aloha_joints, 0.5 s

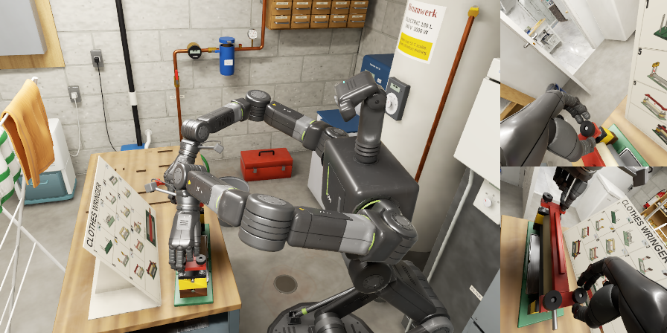R joints 108 46 -99 93 106 -54 -12, 541 -147 156, 0 -1 -100, 56 83 0, 30, tips 15 25 124, 24 69 125, 7 70 125, -10 40 66, -22 39 59. L joints 116 12 -112 80 91 -107 141, 534 122 155, 0 0 -100, -15 -99 0, 30, tips 15 -24 124, 24 -69 125, 6 -70 125, -10 -40 66, -22 -39 60. Torso joints 241. Base. Camera 443 807 881, -10 -84 -54, -99 10 3
[2.031, 0.213, -1.959, 1.394, 1.596, -1.861, 2.467, 0.32, 0.015, -0.024, 0.124, 0.024, -0.069, 0.125, 0.006, -0.070, 0.125, -0.010, -0.040, 0.066, -0.022, -0.039, 0.060, 1.888, 0.805, -1.726, 1.628, 1.848, -0.941, -0.210, 0.31, 0.015, 0.025, 0.124, 0.024, 0.069, 0.125, 0.007, 0.070, 0.125, -0.010, 0.040, 0.066, -0.022, 0.039, 0.059, 0.241, 0.000, 0.000, 0.000]

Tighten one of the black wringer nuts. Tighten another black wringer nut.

[2.008, 0.080, -2.060, 1.057, 1.907, -1.985, 2.815, 0.07, 0.015, -0.028, 0.124, 0.024, -0.060, 0.126, 0.006, -0.061, 0.125, -0.010, -0.040, 0.065, -0.021, -0.039, 0.059, 1.653, 0.678, -1.384, 1.322, 2.043, -1.356, -0.953, 0.08, 0.015, 0.032, 0.124, 0.023, 0.063, 0.125, 0.006, 0.065, 0.125, -0.010, 0.040, 0.065, -0.022, 0.040, 0.059, 0.240, 0.000, 0.000, 0.000]
